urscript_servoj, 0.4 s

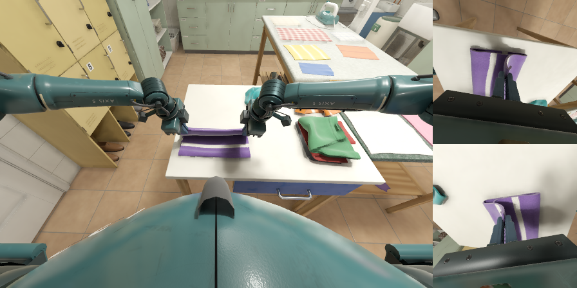R joints 90 36 -107 102 -108 59 -16, 507 -110 901, 30 15 -94, -95 5 -29, 4. L joints 92 37 -109 100 -104 56 -27, 515 119 900, 28 -18 -94, 95 -6 30, 5. Torso joints 411. Base. Head 0 52. Camera 105 0 1333, 62 0 -78, 0 -100 0
servoj([1.5786, 0.6281, -1.8659, 1.7803, -1.8771, 1.0368, -0.2813]) # right
rq_move(245) # right
servoj([1.6010, 0.6515, -1.8983, 1.7480, -1.8089, 0.9712, -0.4673]) # left
rq_move(245) # left
set_torso([0.411])
set_base([0.000, 0.000, 0.0000])
set_head([-0.0013, 0.9009])

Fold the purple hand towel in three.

servoj([1.5385, 0.6591, -1.9263, 1.9665, -2.2754, 1.0575, 0.0046]) # right
rq_move(255) # right
servoj([1.5563, 0.7093, -1.9441, 1.9462, -2.2270, 0.9524, -0.1469]) # left
rq_move(255) # left
